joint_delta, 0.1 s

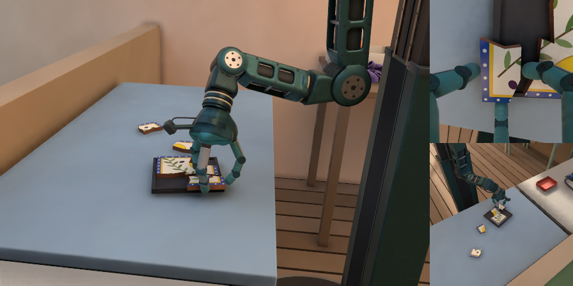R joints -14 -13 119 35 -84 121, 309 122 32, 1 1 -100, -25 -97 -1, 57, tips 0 -37 153, 32 18 153, -32 18 152. Torso joints 693. Base. Camera 229 915 452, 9 -92 -39, -99 -11 3

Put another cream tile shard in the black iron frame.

R436483525422539531501i501500500m500500500
